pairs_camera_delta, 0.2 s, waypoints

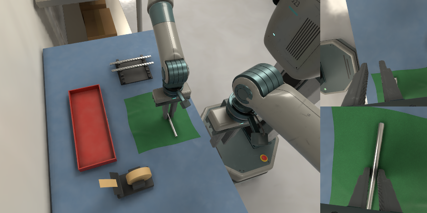R 33 34 868, -5 54 84, -95 23 -21, 17. L 174 101 623, -5 55 84, -95 23 -20, 24. Base. Camera 756, 5 -54 -84

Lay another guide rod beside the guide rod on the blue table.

R: position x=+1 y=-17 z=-23 rotation rx=+0.1 ry=-0.4 rz=-0.7 grip=-1 | L: position x=+0 y=+0 z=+0 | base forward=+0 left=+0 turn_left=+0.0
